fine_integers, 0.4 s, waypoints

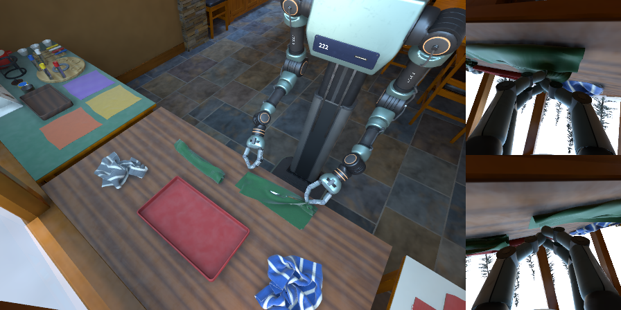R 439 -149 828, 77 30 -56, -24 95 18, 0, tips 0 -5 144, 12 5 146, -12 5 146. L 440 154 835, 77 -32 -56, 26 95 -18, 0, tips 0 4 142, 12 -5 146, -12 -6 145. Base. Camera 998 176 1724, -49 -38 -78, -61 79 0
43936,-14908,82818,-1615,21816,3418,0,0,-461,14433,1151,481,14587,-1151,542,14608,44048,15393,83508,1916,21760,-3460,0,0,404,14248,1151,-540,14554,-1151,-625,14487,0,0,0

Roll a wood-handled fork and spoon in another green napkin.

43993,-14900,82815,-1613,21825,3426,0,0,-394,14388,1152,360,14577,-1152,438,14590,44072,15123,83531,1910,21763,-3469,0,0,-949,13513,1152,657,13900,-1151,611,13923,1,89,0
